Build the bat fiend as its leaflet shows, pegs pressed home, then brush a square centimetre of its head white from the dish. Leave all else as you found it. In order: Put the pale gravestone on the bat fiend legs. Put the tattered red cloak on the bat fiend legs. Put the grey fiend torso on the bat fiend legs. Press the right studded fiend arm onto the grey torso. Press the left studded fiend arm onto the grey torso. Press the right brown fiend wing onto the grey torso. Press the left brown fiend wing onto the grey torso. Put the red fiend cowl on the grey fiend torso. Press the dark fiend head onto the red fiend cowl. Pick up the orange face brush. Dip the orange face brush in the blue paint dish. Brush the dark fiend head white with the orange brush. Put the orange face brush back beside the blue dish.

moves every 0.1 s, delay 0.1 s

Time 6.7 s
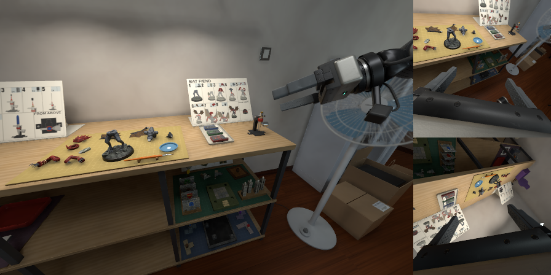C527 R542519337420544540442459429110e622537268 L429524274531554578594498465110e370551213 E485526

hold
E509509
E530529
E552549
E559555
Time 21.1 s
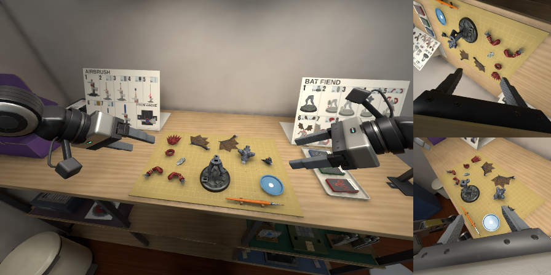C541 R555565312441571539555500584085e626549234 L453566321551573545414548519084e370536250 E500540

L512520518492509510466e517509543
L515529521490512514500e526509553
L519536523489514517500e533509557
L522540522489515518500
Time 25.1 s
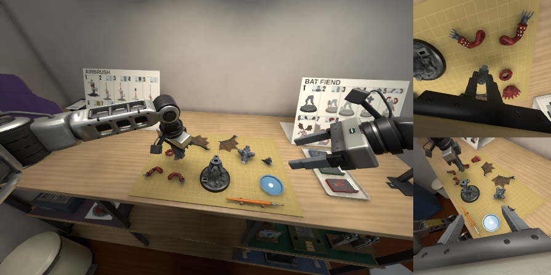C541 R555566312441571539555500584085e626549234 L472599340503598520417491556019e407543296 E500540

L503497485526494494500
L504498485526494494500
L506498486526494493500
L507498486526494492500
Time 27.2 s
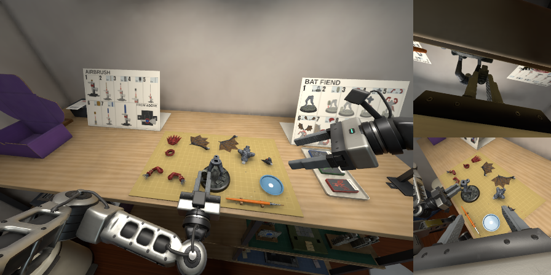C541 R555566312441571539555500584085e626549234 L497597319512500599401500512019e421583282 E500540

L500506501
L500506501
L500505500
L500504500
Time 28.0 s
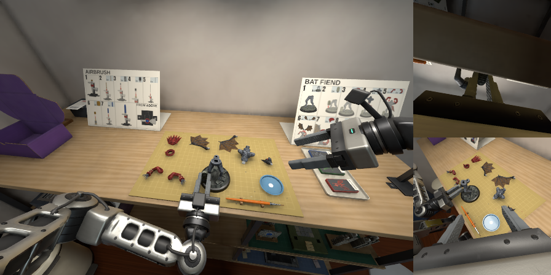C541 R555566312441571539555500584085e626549234 L497600319513500599401501513019e421583281 E500540

hold
L500503500
L500506500
L500507500
L500506500
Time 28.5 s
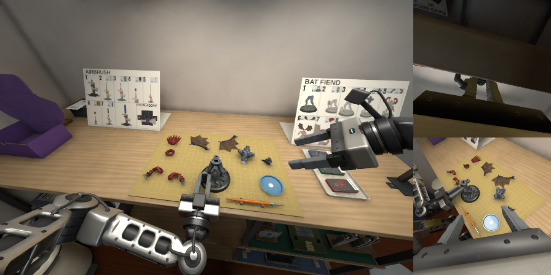C541 R555566312441571539555500584085e626549234 L497601319513500599401501513019e421584280 E500540

L500506500500500500500
hold
L500503500
L500501500
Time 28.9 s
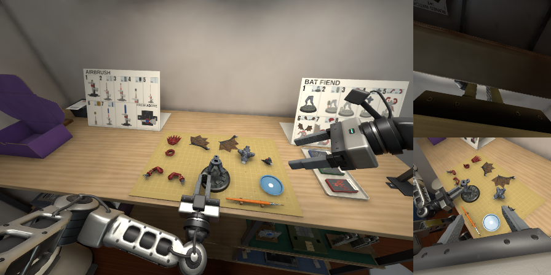C541 R555566312441571539555500584085e626549234 L497602319513498599401501513019e421584280 E500540

L499499500
L499498500
hold
L500498500
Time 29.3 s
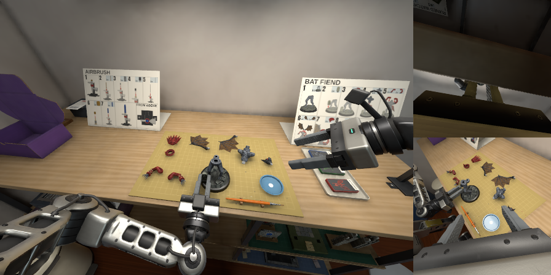C541 R555566312441571539555500584085e626549234 L497601319513499599401501513019e421584280 E500540

hold
L500498500
hold
hold
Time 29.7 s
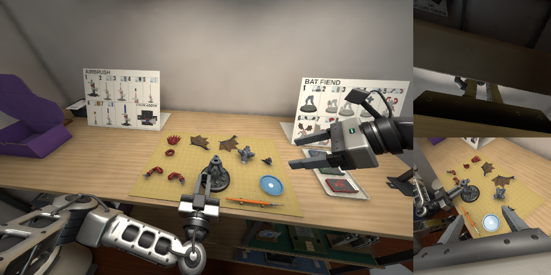C541 R555566312441571539555500584085e626549234 L497601319513500599401501513019e421584280 E500540

hold
L500499500
L500500500501500499510e502499503
L500500500501500499508
hold
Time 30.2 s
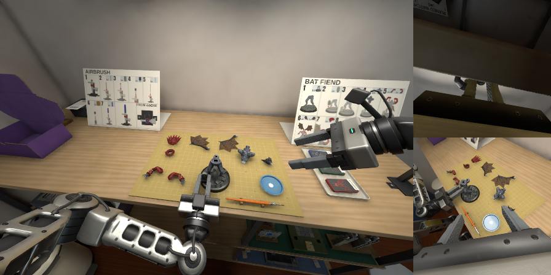C541 R555565312441571539555500584085e626549234 L497601319513499599401501513029e421584281 E500540

hold
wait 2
L499501492
L498499484e498508489
L496491482500499499500e495511485
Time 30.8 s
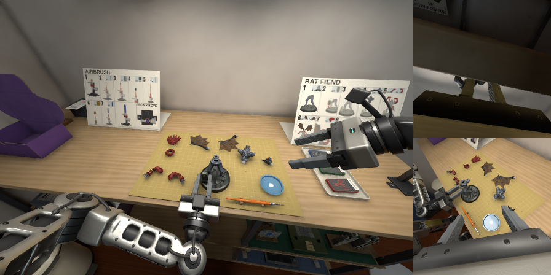C541 R555565312441571539555500584085e626549234 L497601318513499599401501513027e421584280 E500540

L495480487499497497500e494511484
L491465500498496496500e491503492
L487455515496496496500e488496498
L480456528492496497500e484491502
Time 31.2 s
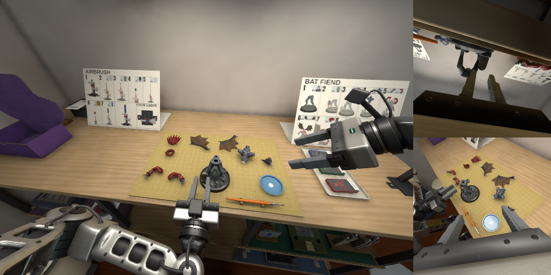C541 R555565312441571539555500584085e626549234 L494593313510500600401505510027e418588275 E500540

L474465536489496498539e480484507
L468480542486496499500e475476510
L466496545483497501500e472473508
L465510546482497502500e473475504
